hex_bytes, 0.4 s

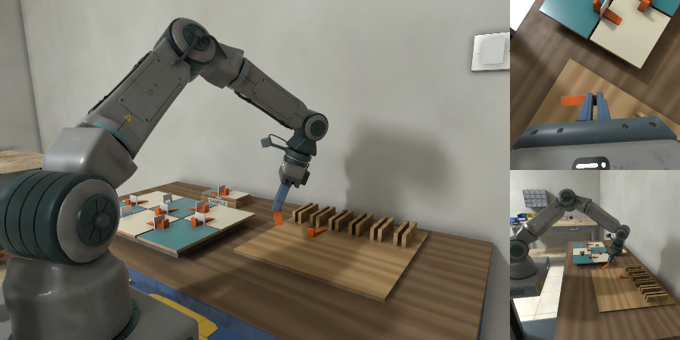R 53 281 866, -37 93 1, 1 -1 100, 7. Base. Camera 1202, 0 21 98, 100 2 0

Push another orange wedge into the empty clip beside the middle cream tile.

C4A9879338CC805616FFA800800800
